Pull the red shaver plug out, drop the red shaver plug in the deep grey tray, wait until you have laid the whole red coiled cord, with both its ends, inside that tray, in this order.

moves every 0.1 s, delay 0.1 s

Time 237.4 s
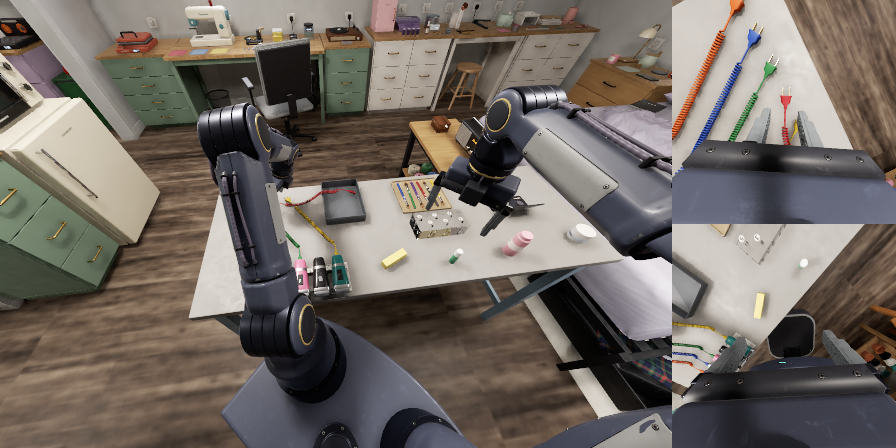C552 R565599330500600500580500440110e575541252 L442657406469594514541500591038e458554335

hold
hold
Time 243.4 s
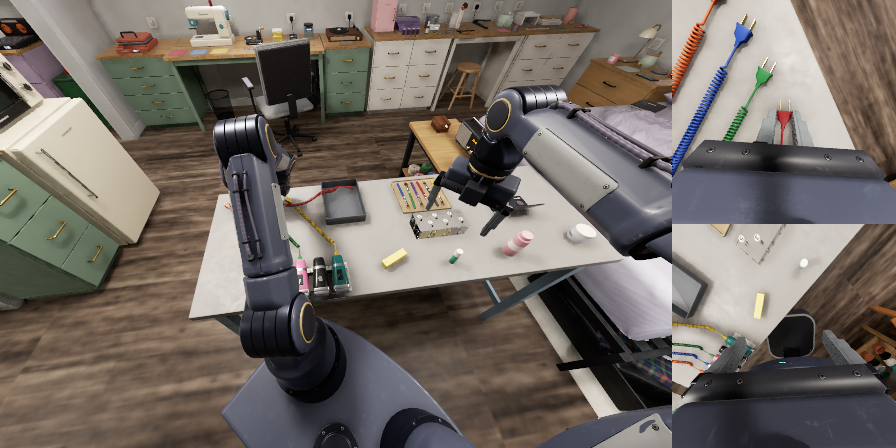C552 R565600330500600500580500440110e575541252 L437669409468594513539500592021e458561342

L516454500501503500500e498481481
L524451501501509499500
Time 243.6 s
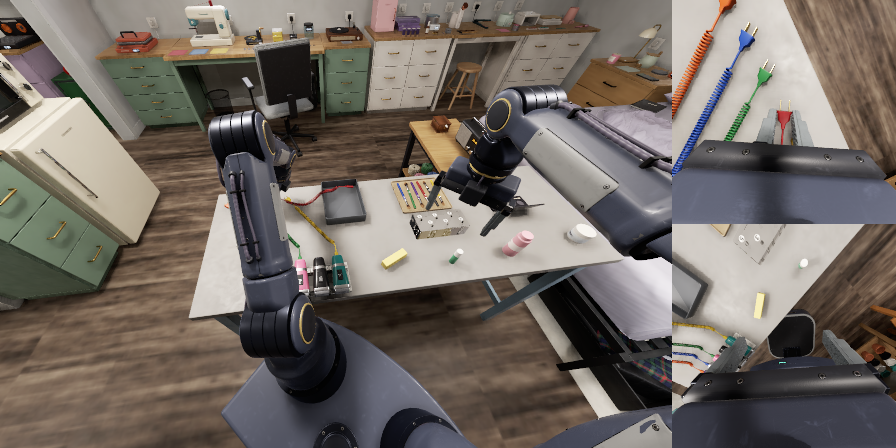C552 R565599330500600500580500440110e575541252 L439661409468594514539500592021e458558339

L529453501501514498500
L534455500501517497500
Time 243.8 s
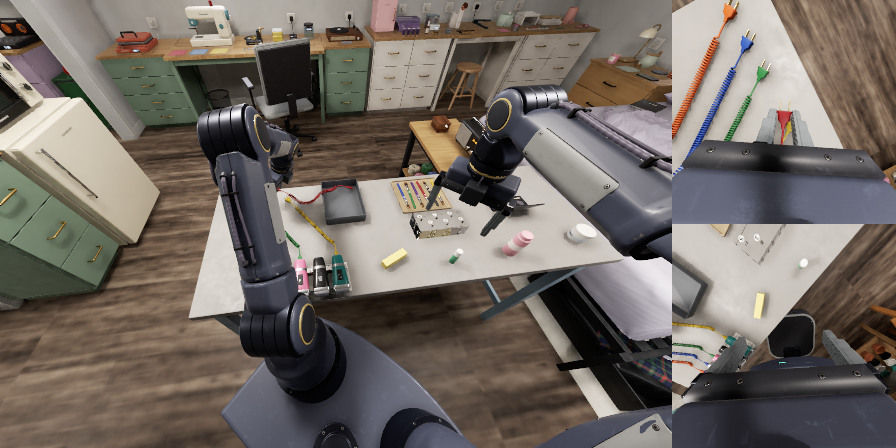C552 R565599330500600500580500440110e575541252 L443651410470594516544499590021e457553334

L536456500502518497500
L537457501502518497500
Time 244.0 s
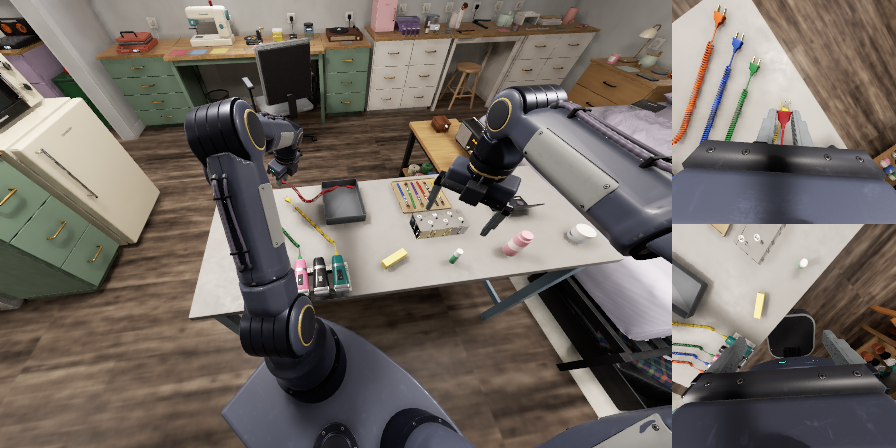C552 R565599330500600500580500440110e575541252 L450642410474594520555497584021e457549329

L538457501502518497500
L541460501502518497500
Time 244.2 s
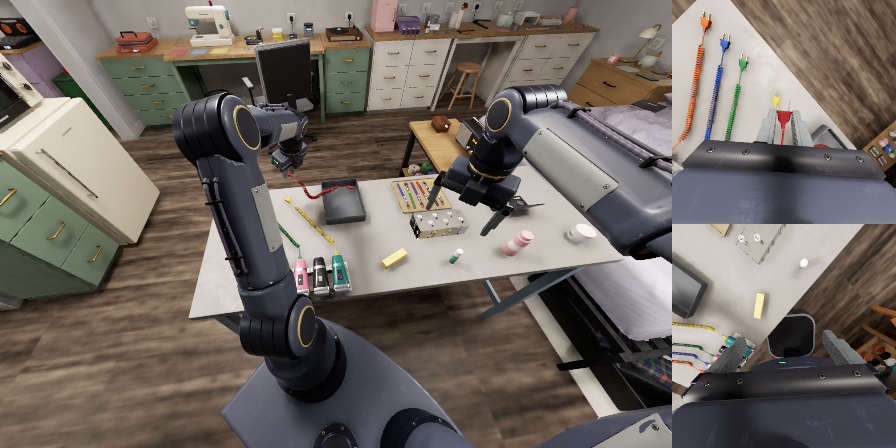C552 R565599330500600500580500440110e575541252 L458633410479594525565495576021e457546325

L545463500502518497500
L550468499502519497500
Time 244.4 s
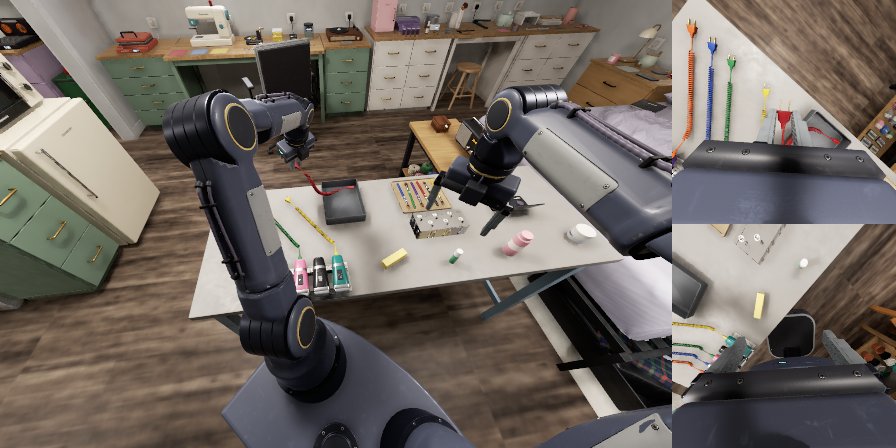C552 R565599330500600500580500440110e575541252 L466625411484594529574492567021e457544322

L551475499502519497500
L555480499502519496500
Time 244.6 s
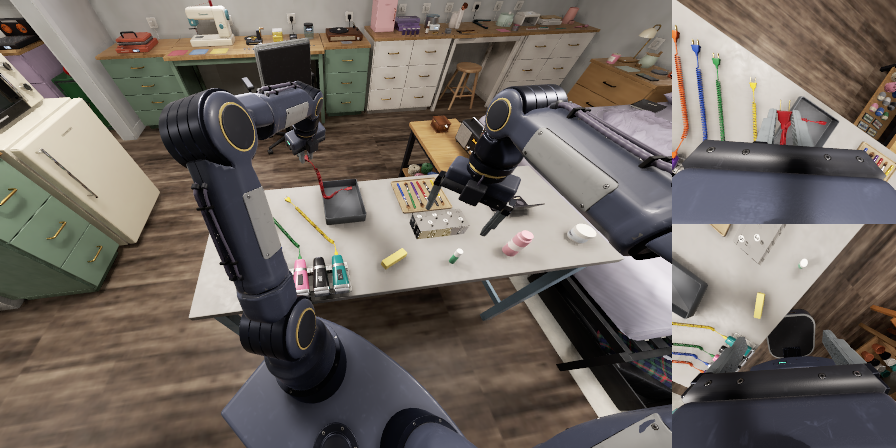C552 R565599330500600500580500440110e575541252 L476618411490594532582490556021e458543320

L556485499502518496500
L554488499502517497500
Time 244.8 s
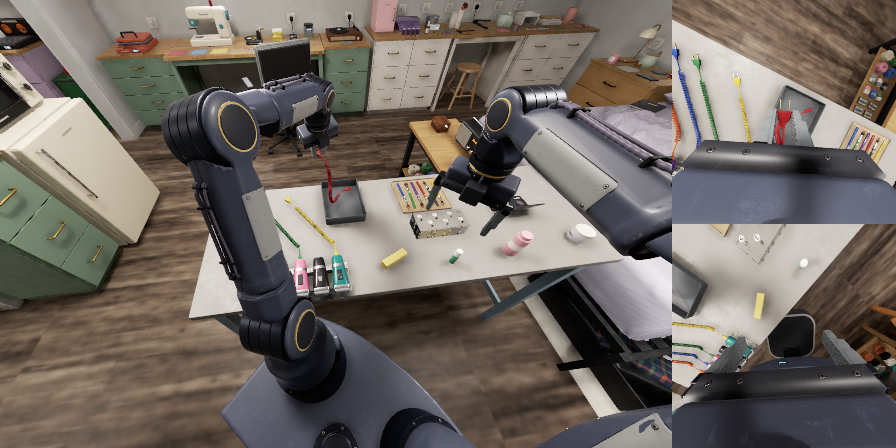C552 R565599330500600500580500440110e575541252 L487614411497594534589487544021e459543320

L552490499502516498500
L541492498502513498500
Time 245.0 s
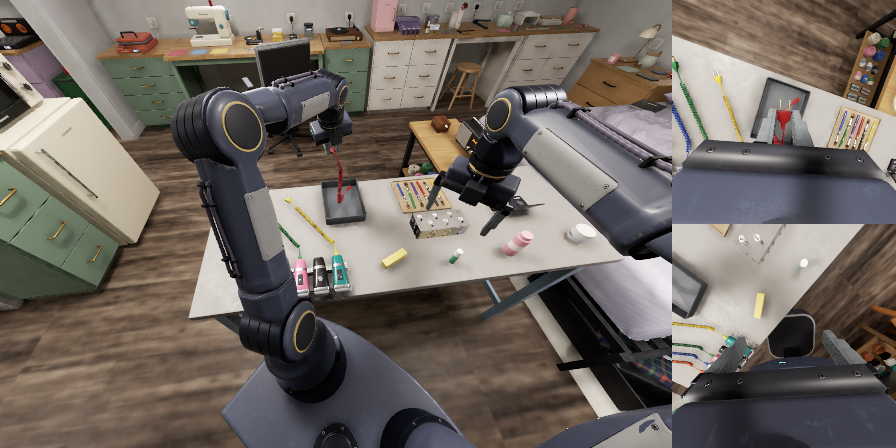C552 R565599330500600500580500440110e575541252 L498612411503594535593484533021e461543322

L529494498501509498500
L513496498501504499500
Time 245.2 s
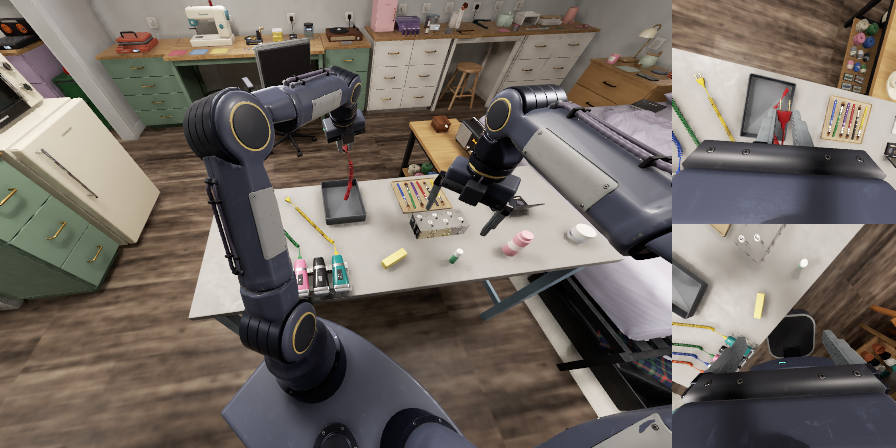C552 R565599330500600500580500440110e575541252 L508610411508593536596483523021e463544323

hold
L501499499
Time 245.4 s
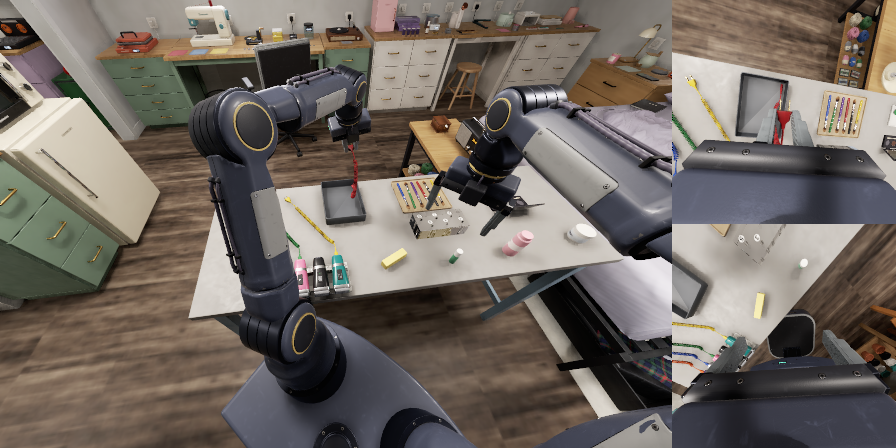C552 R564599330500600500580500440110e575541252 L511610411510593536596482520021e464544324

hold
hold
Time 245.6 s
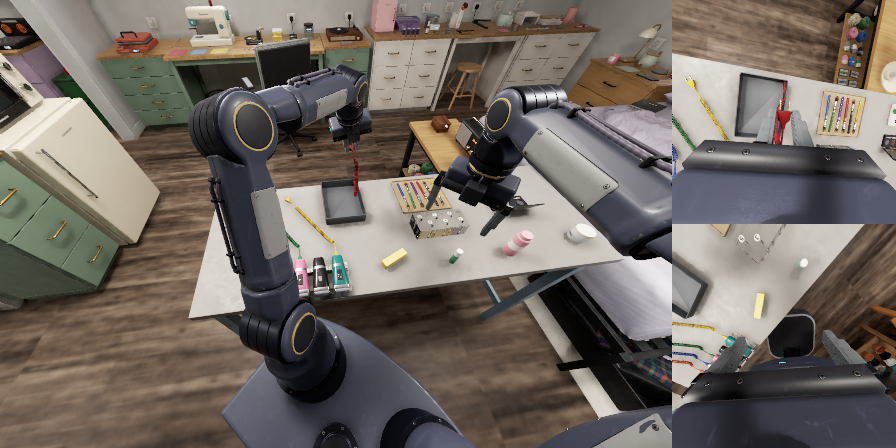C552 R564599330500600500580500440110e575541252 L511609411510593536596482519021e464544324

hold
L500499498
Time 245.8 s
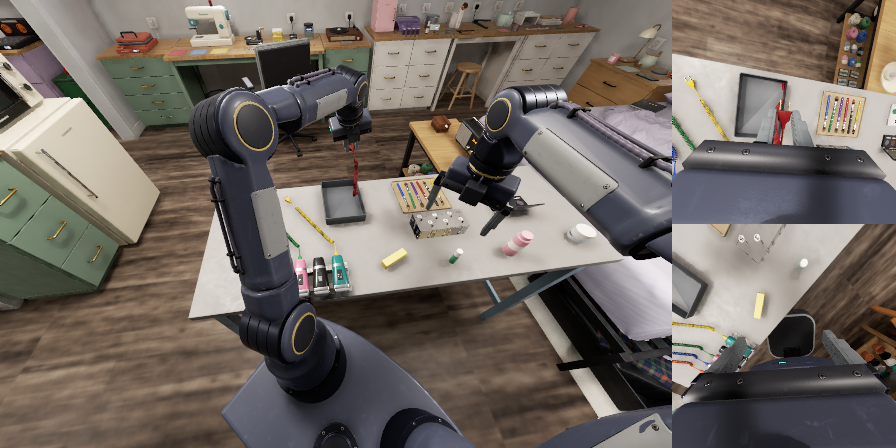C552 R564599330500600500580500440110e575541252 L511610411510593536596482519021e464544324

hold
hold
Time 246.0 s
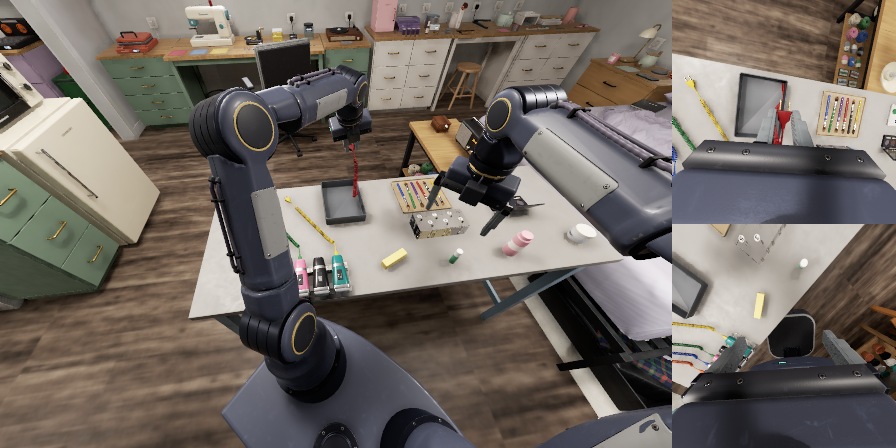C552 R564599330500600500580500440110e575541252 L511610411510593536596482519021e464544324

hold
hold
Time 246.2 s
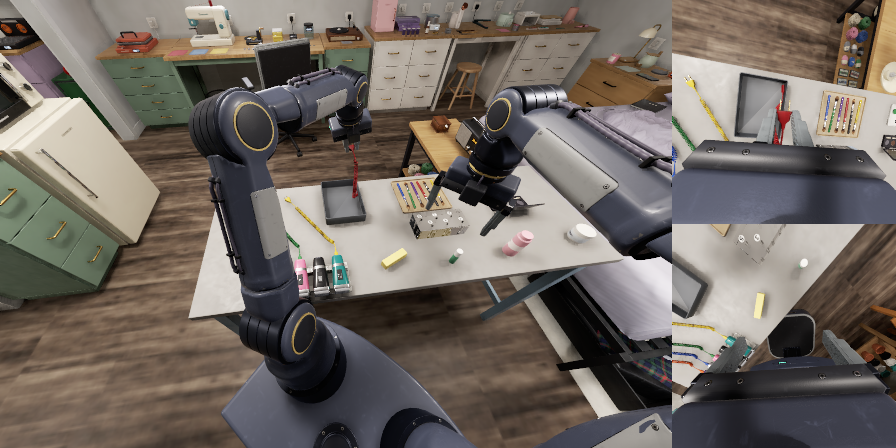C552 R564599330500600500580500440110e575541252 L511610411510593536596482519021e464544324

hold
hold
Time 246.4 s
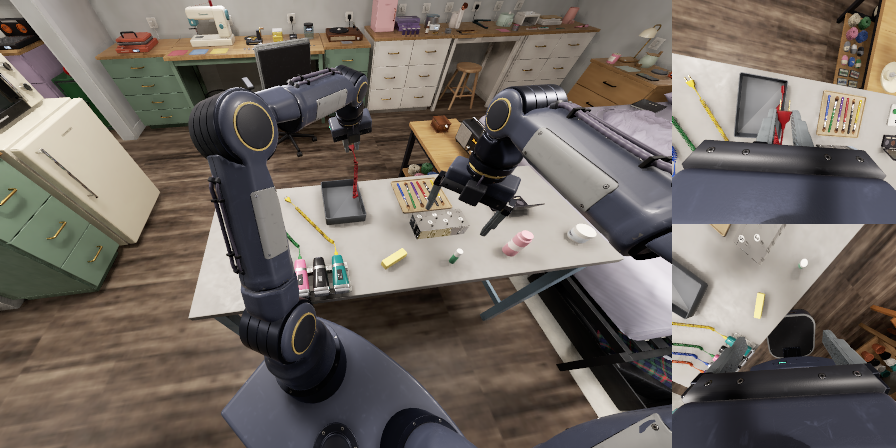C552 R564599330500600500580500440110e575541252 L511610411510593536596482519021e464544324

hold
hold
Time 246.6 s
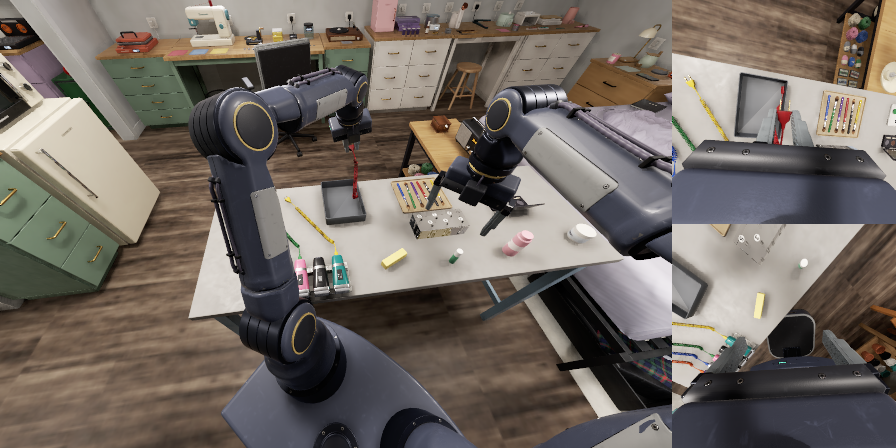C552 R564599330500600500580500440110e575541252 L511610411510593536596482519021e464544324

hold
hold
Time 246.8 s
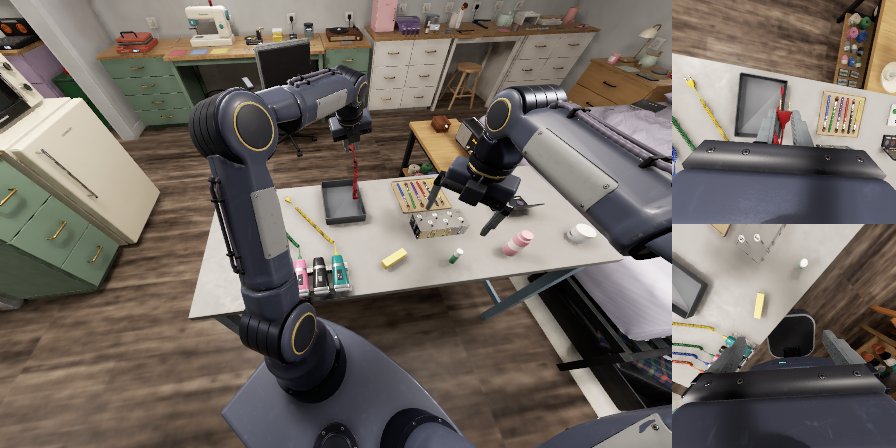C552 R564599330500600500580500440110e575541252 L511610411510593536596482519021e464544324

hold
hold
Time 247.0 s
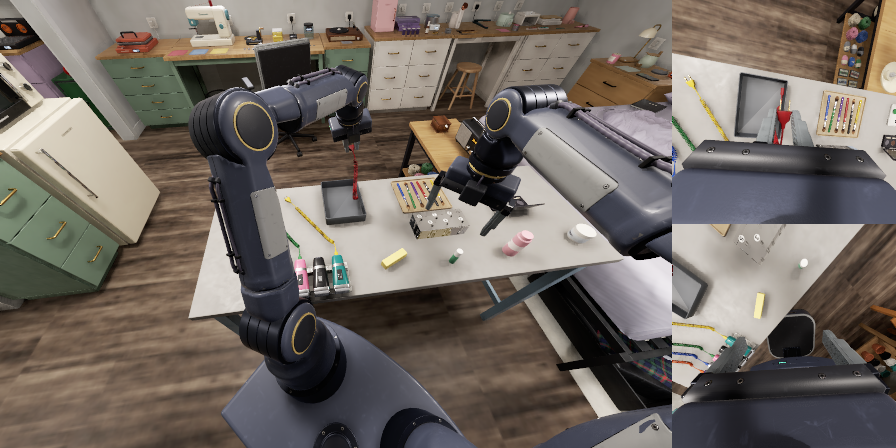C552 R564599330500600500580500440110e575541252 L511610411510593536596482519021e464544324

hold
hold
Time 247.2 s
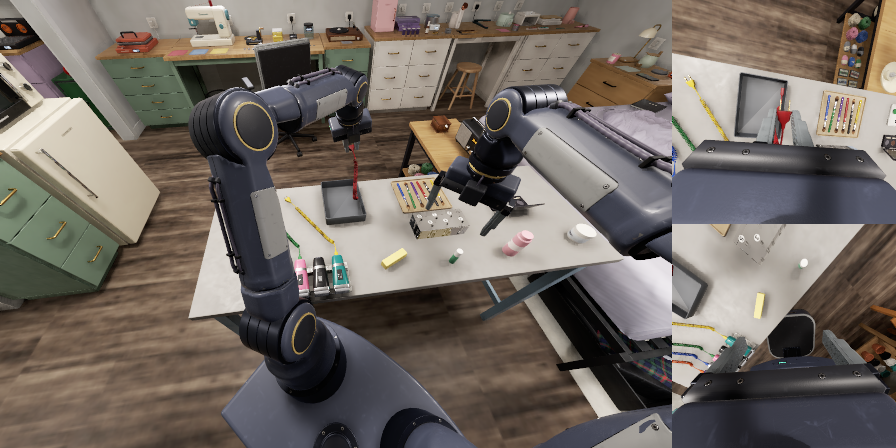C552 R564599330500600500580500440110e575541252 L511610411510593536596482519021e464544324

hold
hold
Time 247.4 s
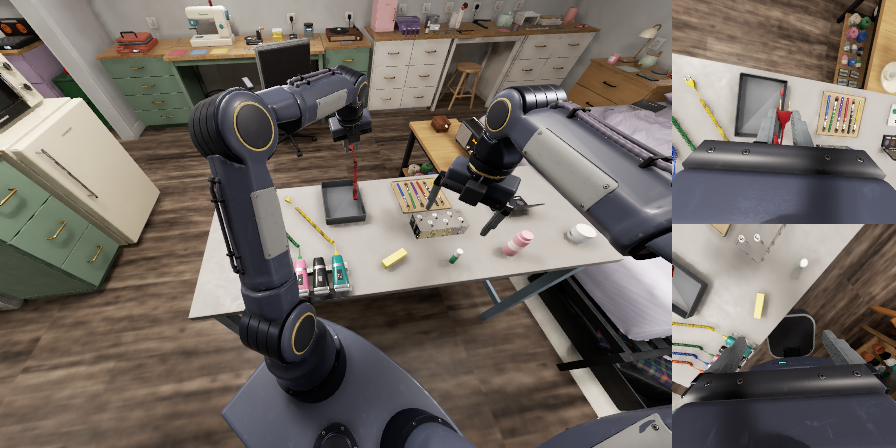C552 R564599330500600500580500440110e575541252 L511610411510593536596482519021e464544324

hold
hold
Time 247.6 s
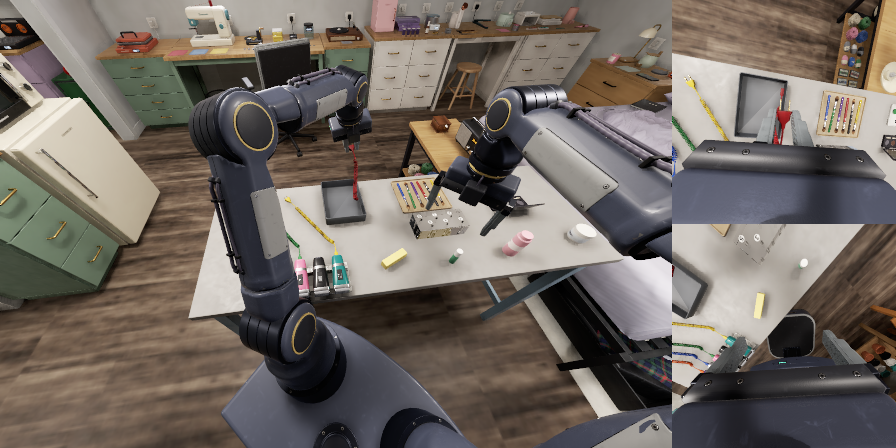C552 R564599330500600500580500440110e575541252 L511610411510593536596482519021e464544324

hold
hold
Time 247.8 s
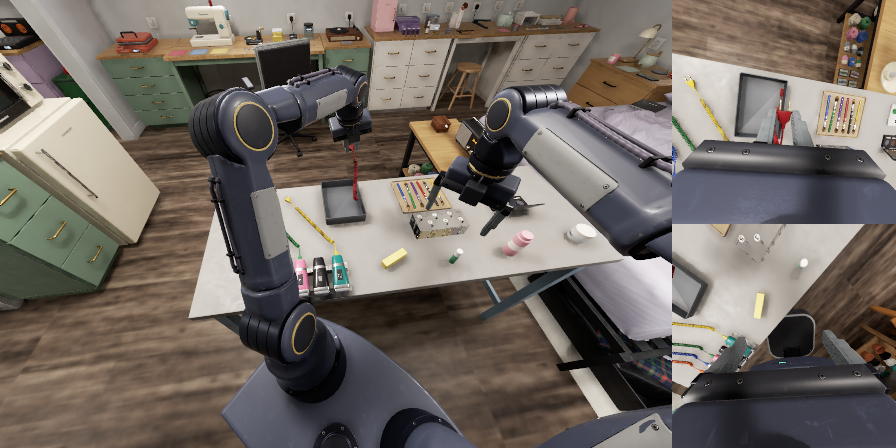C552 R564599330500600500580500440110e575541252 L511610411510593536596482519021e464544324

hold
hold
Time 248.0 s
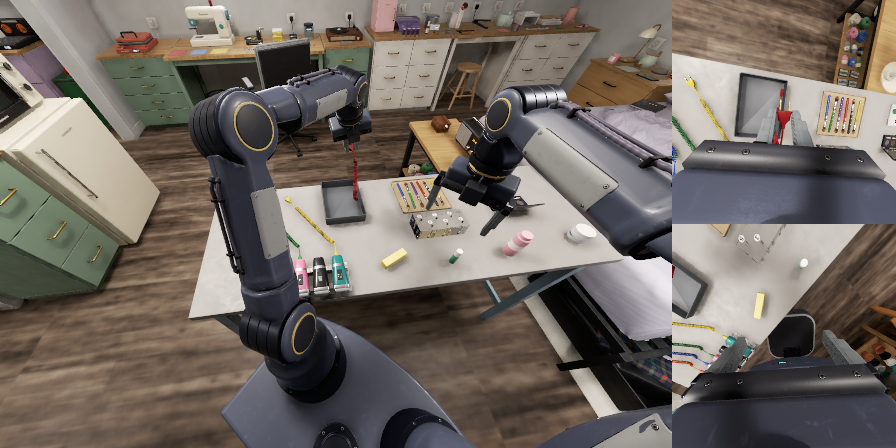C552 R564599330500600500580500440110e575541252 L511610411510593536596482519021e464544324

hold
hold
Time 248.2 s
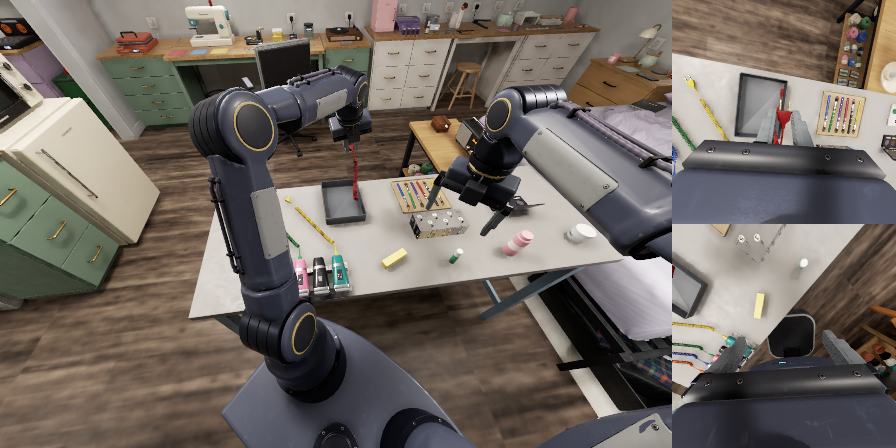C552 R564599330500600500580500440110e575541252 L511610411510593536596482519021e464544324

hold
hold
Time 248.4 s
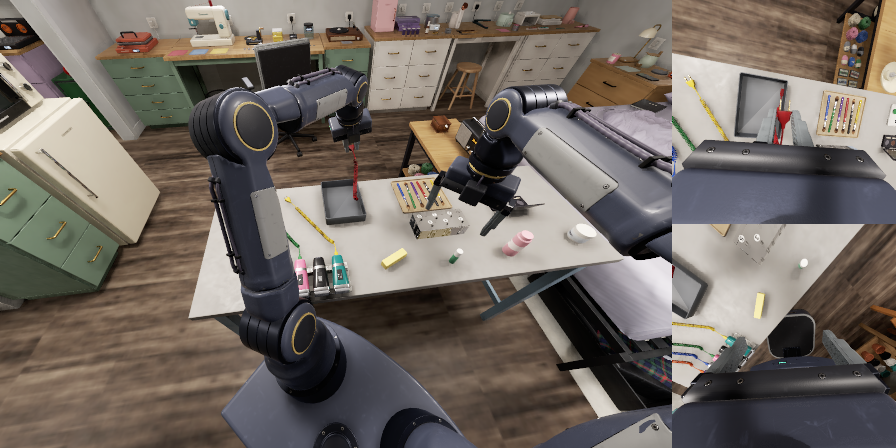C552 R564599330500600500580500440110e575541252 L511610411510593536596482519021e464544324

hold
L499509500500501500500
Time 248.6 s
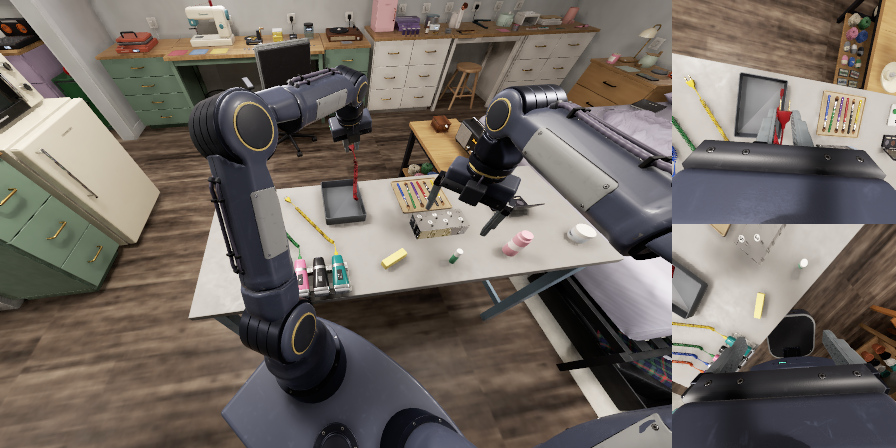C552 R564599330500600500580500440110e575541252 L511610411510593536596482519021e464544324

L497520502500503501500
L494532504500504502500
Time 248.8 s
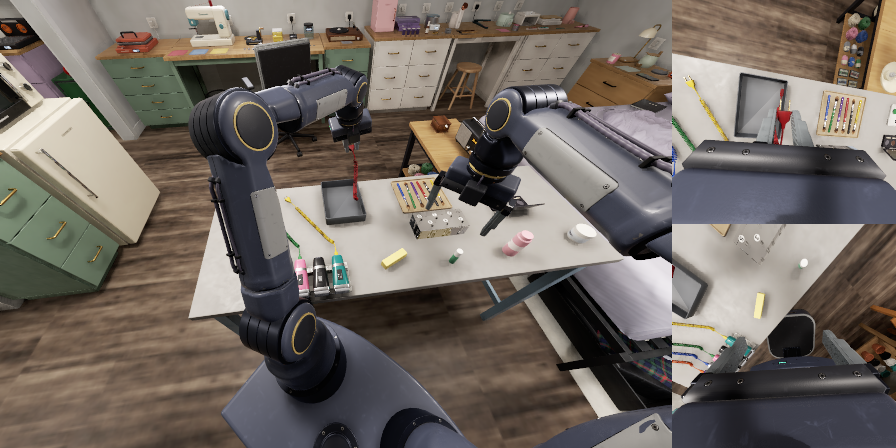C552 R564599330500600500580500440110e575541252 L511611411510593536597482519021e464545324

L493538505501504502500
L491541506501504502500e497511515
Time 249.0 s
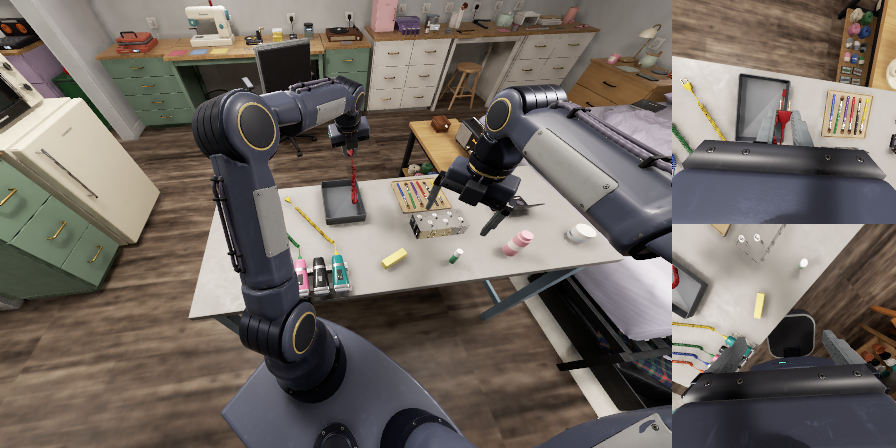C552 R564599330500600500580500440110e575541252 L510617413510593536597483516021e464546326

L490541507501505502500
L488538509501505502500
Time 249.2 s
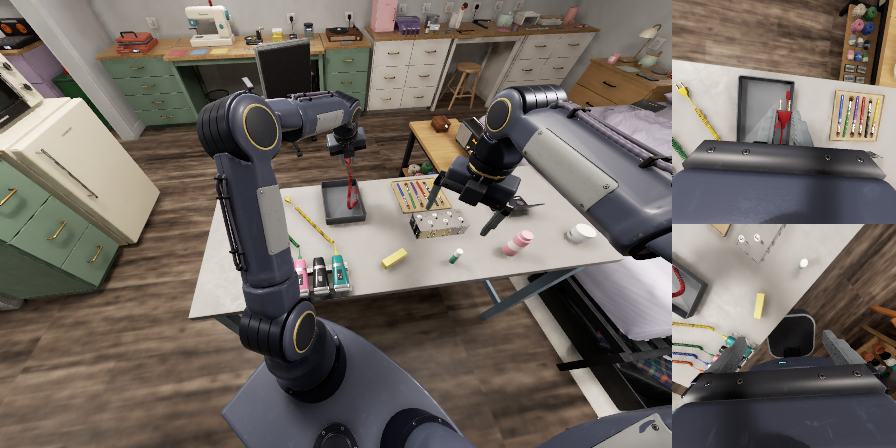C552 R564599330500600500580500440110e575541252 L508626414510593536598485513021e463548329

L486535510501504503500
L485533511501503503500
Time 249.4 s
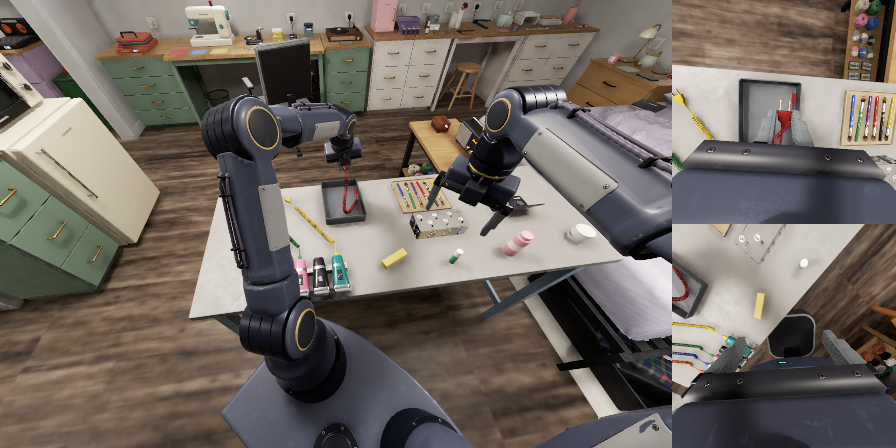C552 R564599330500600500580500440110e575541252 L506634416510593536599486510021e463550332

L484532511501504503500
L486531509501504503500
